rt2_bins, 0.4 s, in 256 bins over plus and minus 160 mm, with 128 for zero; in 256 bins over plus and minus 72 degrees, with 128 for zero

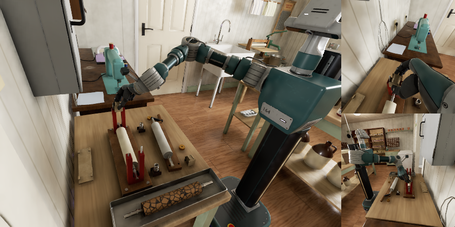R 660 -350 925, 53 0 -85, -1 -100 0, 29, tips 15 25 124, 24 69 125, 7 69 126, -10 43 56, -22 42 51. Base. Camera 765 343 1339, -40 -74 -55, -90 42 10

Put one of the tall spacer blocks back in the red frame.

0 128 128 114 128 128 128 217 128 128 128 128 128 128 128 128 128 128 128 128 128 128 128 128 128 128
